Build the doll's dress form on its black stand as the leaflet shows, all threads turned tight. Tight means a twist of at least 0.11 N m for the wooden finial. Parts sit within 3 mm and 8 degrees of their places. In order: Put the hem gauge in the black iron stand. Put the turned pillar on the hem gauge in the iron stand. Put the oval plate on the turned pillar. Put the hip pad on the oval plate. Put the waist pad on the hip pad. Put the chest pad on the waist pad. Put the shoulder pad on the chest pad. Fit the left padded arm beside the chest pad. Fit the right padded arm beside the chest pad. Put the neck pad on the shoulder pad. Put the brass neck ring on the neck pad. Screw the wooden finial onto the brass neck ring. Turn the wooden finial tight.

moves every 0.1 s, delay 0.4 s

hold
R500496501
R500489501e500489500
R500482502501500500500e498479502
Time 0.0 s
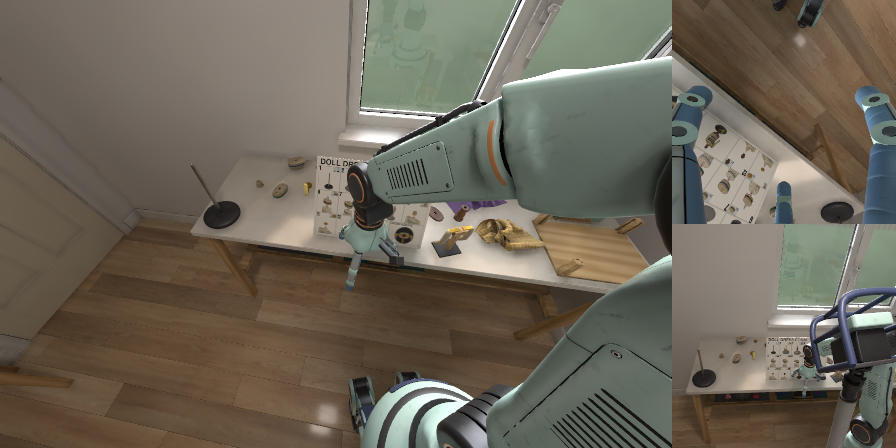C552 R517625324499600500401499490142t500418647i571541647m429541647e547508263

R499481503e497475504
R500489500499500500500e497482504
R500497497e498492503
hold
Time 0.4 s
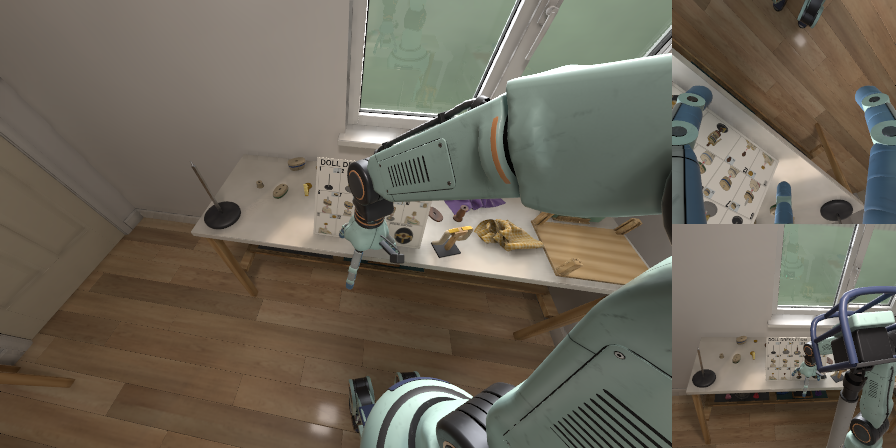C552 R517624324499600501401499490142t500418647i571541647m429541647e547510264

hold
hold
hold
hold
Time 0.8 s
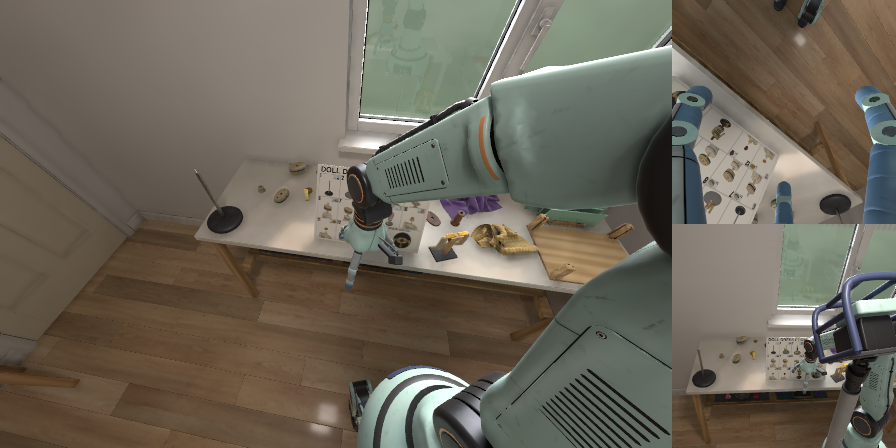C552 R517627324499600500401499490142t500418647i571541647m429541647e546508264

B506502503
B515506508
B525510514
B535514519
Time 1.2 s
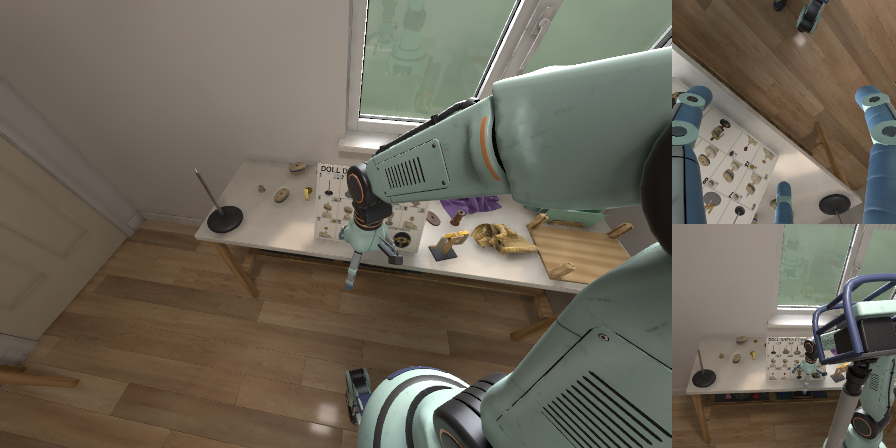C552 R517626324499600501401499490142t500418647i571541647m429541647e546508264

R499501502 B543517523
B551520527
B556522530
B559524533
